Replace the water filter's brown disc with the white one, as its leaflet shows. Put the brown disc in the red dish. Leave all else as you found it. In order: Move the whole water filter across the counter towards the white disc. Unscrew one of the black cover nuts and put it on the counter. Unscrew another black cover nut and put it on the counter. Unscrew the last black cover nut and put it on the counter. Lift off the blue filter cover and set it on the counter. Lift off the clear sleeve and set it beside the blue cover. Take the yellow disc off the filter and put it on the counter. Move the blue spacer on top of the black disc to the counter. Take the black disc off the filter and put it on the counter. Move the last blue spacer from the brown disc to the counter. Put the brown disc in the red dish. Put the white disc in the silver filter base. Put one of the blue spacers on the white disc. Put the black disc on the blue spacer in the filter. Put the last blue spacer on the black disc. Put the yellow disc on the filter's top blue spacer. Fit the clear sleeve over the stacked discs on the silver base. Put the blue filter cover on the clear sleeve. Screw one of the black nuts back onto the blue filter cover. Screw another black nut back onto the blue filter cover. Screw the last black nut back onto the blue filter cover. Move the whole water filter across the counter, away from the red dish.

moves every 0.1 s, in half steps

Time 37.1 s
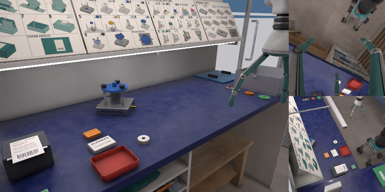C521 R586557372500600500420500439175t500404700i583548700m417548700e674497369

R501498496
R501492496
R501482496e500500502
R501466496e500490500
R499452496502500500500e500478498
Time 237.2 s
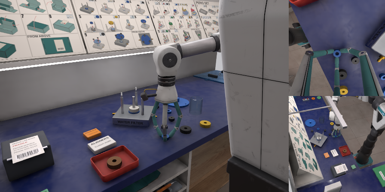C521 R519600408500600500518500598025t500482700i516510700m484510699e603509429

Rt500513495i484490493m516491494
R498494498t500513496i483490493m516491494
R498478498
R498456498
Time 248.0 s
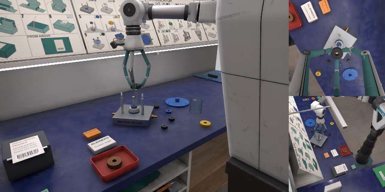C521 R490562448501600499518501598038t500475698i522513699m478513699e578492432

R479562512
R496544501502500502500
R500522498
R500506498
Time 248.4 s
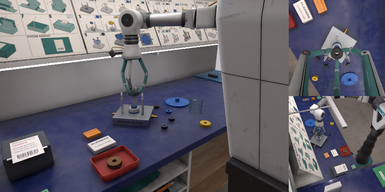C521 R488570450500600500518500598038t500475698i522513699m478513699e575496432

hold
Rt500510498i485489495m517491494
hold
hold
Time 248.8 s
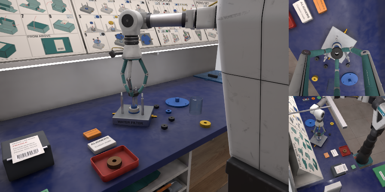C521 R488571450500600500518500598038t500475699i522512699m479513698e575496432

R499504496t500511497i484491495m515492495
R499514496
R499524496
R499532496
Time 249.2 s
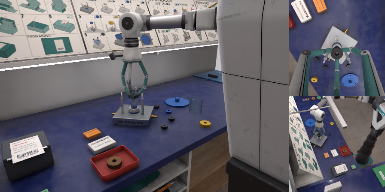C521 R488573450500600500518500598038t500475699i522512699m478513698e575497432

R499542496
R499548496
R501544496
R500530498m515491495
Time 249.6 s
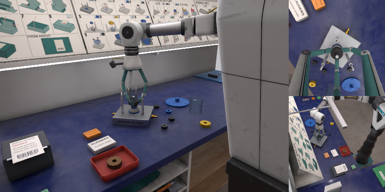C521 R488582449500600500518500598038t500475698i522512699m478513698e575501432

R500514498
hold
R499500496
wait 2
R499498496500504500500t500506499i492496498m508495498
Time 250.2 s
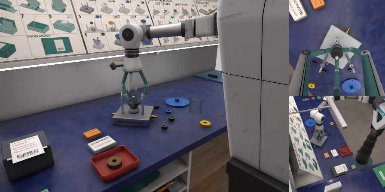C521 R488583449500600500518500598038t500475698i522512699m478513698e575501431

R499498496500506500500t500499500i500499500m501500500
R499498496500506500500i501500500m499500500
Rt500498500i501501500m499501500
R500496498500502500500t500498500i502501500m498501500
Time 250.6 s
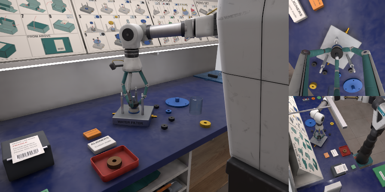C521 R488583449500600500521500598042t500473699i524513699m476514699e575502431

R500490498t500497500i502501500m498501500
R500470498t500496500i505503500m496502500
R500448498t500496500
R500414498
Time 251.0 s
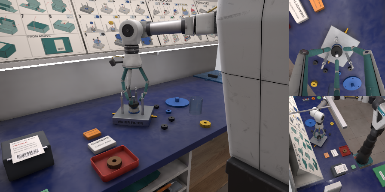C521 R488578449500600500521500598052t500468699i529516699m472516699e575500432

R502392498
R518394503t500499501m499501501
R543416512
R582452529500498498500
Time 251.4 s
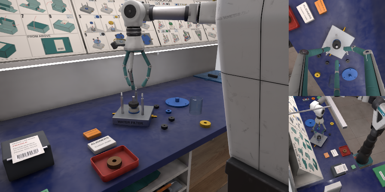C521 R492562451500600500521500598054t500466700i529516699m471517700e578493432

R616478544
R638500554
R646516556500498500500
R633548549
